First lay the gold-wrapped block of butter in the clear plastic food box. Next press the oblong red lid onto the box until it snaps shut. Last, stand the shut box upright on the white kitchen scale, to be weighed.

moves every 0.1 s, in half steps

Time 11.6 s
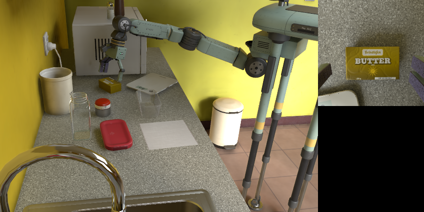C527 R447643610480596482432500574120e540607656

hold
R496514499500500500492
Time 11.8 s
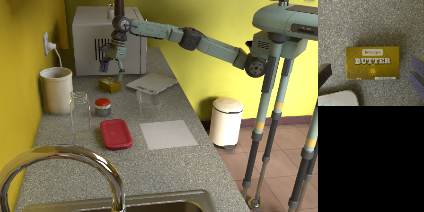C527 R448643610480596482432499574120e540607656

R494528498
R492538498500498500500
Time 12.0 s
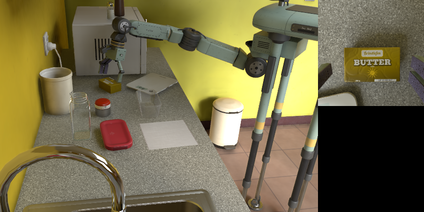C527 R447645609480596482432500574117e540609656

R494538498
R496532499500498500500
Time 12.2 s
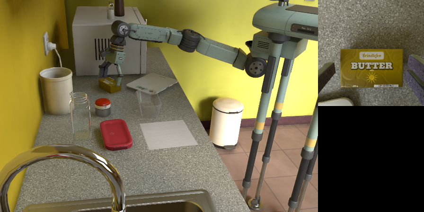C527 R446649609480596482432500573112e539610657

R498524499
R500512500
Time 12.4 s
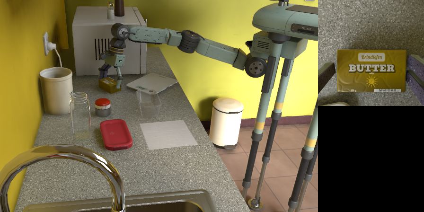C527 R446652609480596482431500573112e539612657

R500504500
hold
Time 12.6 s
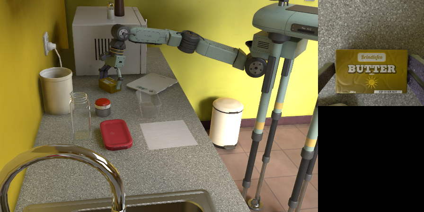C527 R446652609480596482431500573112e539612658

R501500498498500499484
hold
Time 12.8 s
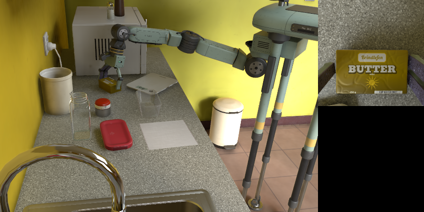C527 R446652609480596481431500573110e539612658

R500500500500500500500
hold
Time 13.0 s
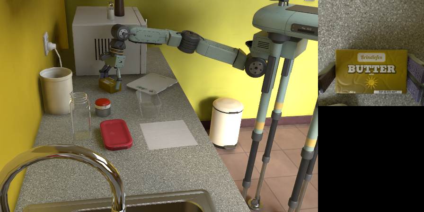C527 R446652609480596481431500573100e539612658

hold
hold
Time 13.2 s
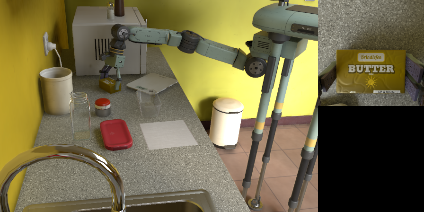C527 R446652609480596481431500573097e539612658

hold
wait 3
R500500500500500500497
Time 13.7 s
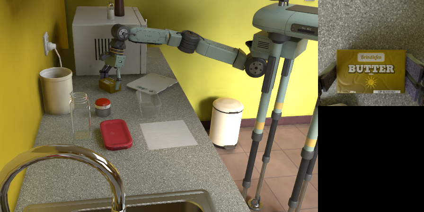C527 R446652609480596481431500573097e539612658

R500500500500500500508
hold
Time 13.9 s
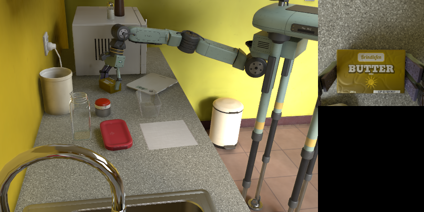C527 R446652609480596481431500573096e539612658

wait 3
R504482499
R511460497
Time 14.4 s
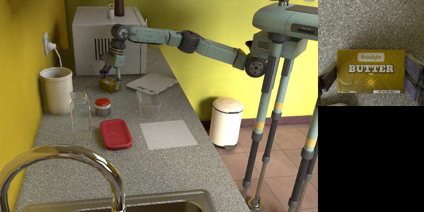C527 R446652609480596481431500573096e539611658

R521430494
R529414488500502500500
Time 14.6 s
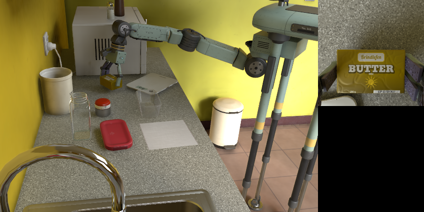C527 R448646609480596481431500573096e540608658

R543416472500508500500
R555432452500516500500
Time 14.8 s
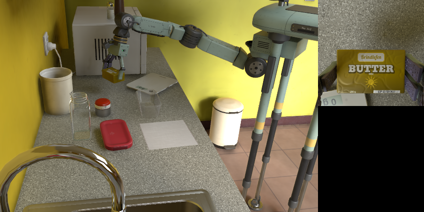C527 R452637606479596482433500574096e542604657

R565458435500522500500
R568482425501526498500e511482506
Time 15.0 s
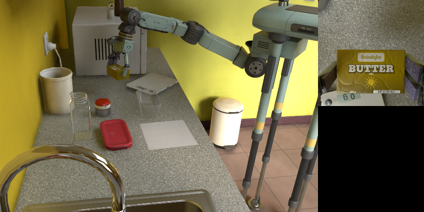C527 R458631600478596484439499579096e543599659

R570496419499528497500e499500496
R568498419498528499500e494506486
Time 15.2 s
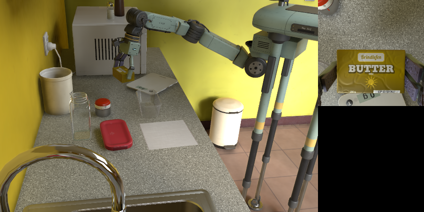C527 R465631592477596486447500585096e544599659

R570498419500528500500e498500479
R570498419500528500500e496504467
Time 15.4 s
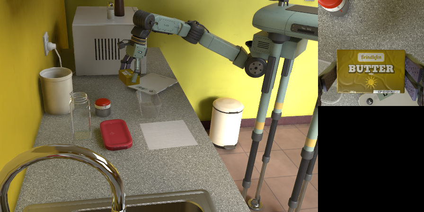C527 R472631584475596488456500590096e543599657

R570498417499530497500e497502457
R568500419499528497500
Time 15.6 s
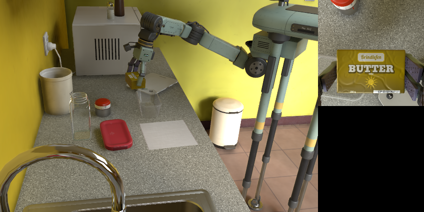C527 R480631575474596491466500594096e543600653

R562502430500524500500
R555504438500518500500
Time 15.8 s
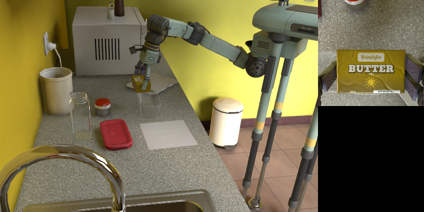C527 R486631567473596493475500597096e543598648

R542508454500510500500
R529508467
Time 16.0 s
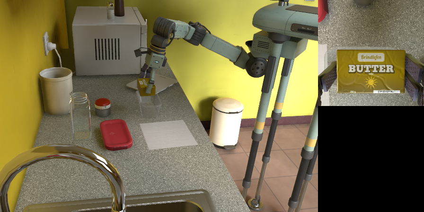C527 R491632562473596495479500598096e544598645

R516504484500502500500
hold
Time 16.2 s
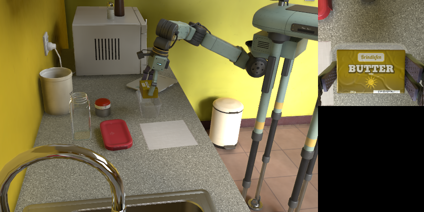C527 R493633560473596495480500598096e544598643

R500498500
hold
R500502500
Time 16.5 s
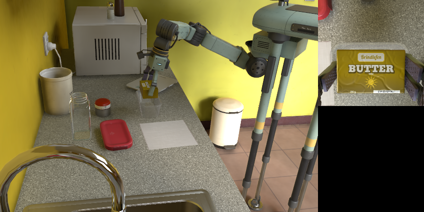C527 R493633560473596495480500598096e544598643

R501516496498498499500
R502534494499498497500
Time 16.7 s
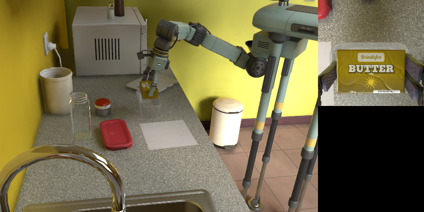C527 R493634560473596494479500598096e544599644

R502550494
R501560498
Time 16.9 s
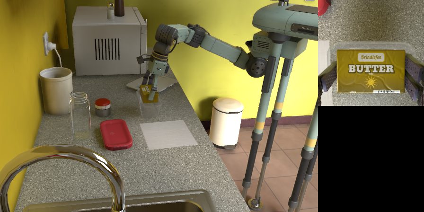C527 R493639559474596494479500598096e543601644

R500556500
R500544500
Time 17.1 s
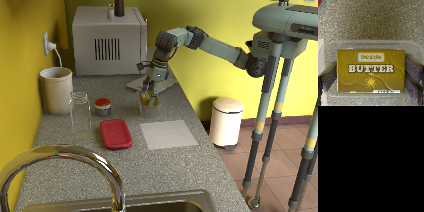C527 R493646559474596494479500598096e542603645

R500530500
R500520500
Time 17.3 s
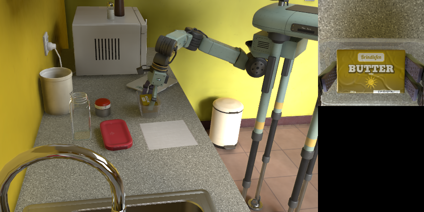C527 R493649559474596494479500598096e541605646

R500510500
hold
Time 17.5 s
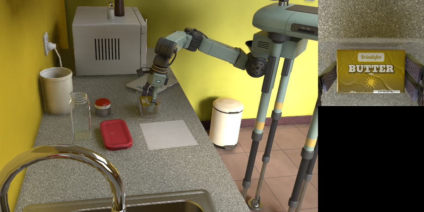C527 R493651559474596494479500598096e541606646

hold
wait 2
R500502500
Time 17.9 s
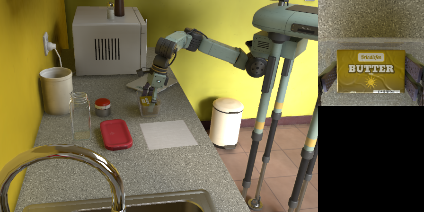C527 R493651559474596494479500598096e541606646

R500504500
hold
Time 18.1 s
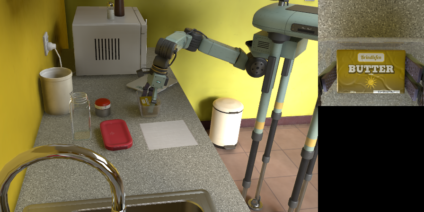C527 R493651559474596494479500598096e541606646

hold
R500504500500500500510
R500504500500500500509
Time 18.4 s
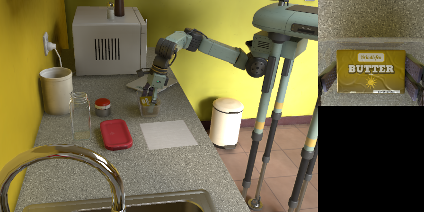C527 R493651559474596494479500598096e541606646

hold
hold
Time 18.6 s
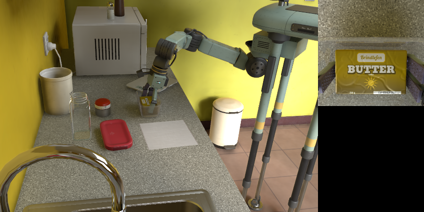C527 R493652559474596494479500598105e541606646

hold
hold
R500490500
